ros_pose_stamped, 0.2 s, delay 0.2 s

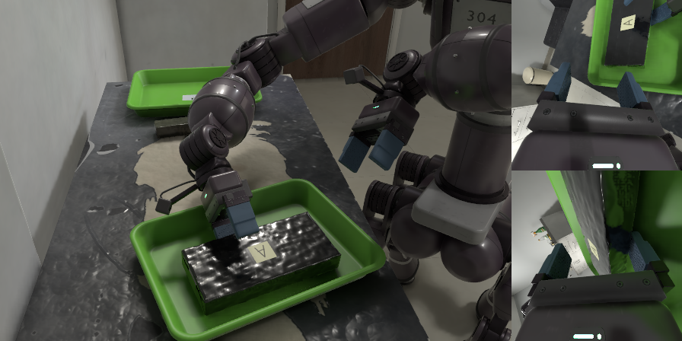R 800 -206 57, 36 74 -57, -25 -52 -82, 94. L 632 -73 180, 82 1 -57, -37 -76 -54, 76. Camera 1261 183 579, -67 -51 -54, -61 79 0
right_pose: {position: {x: 0.8001, y: -0.2060, z: 0.0574}, orientation: {x: -0.865, y: 0.197, z: -0.105, w: 0.449}}
right_gripper: {position: 0.0940}
left_pose: {position: {x: 0.6325, y: -0.0728, z: 0.1803}, orientation: {x: -0.832, y: 0.307, z: -0.432, w: 0.165}}
left_gripper: {position: 0.0759}

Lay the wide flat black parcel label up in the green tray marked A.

right_pose: {position: {x: 0.7905, y: -0.2242, z: 0.0676}, orientation: {x: -0.866, y: 0.197, z: -0.105, w: 0.448}}
left_pose: {position: {x: 0.6323, y: -0.0729, z: 0.1802}, orientation: {x: -0.832, y: 0.307, z: -0.432, w: 0.165}}
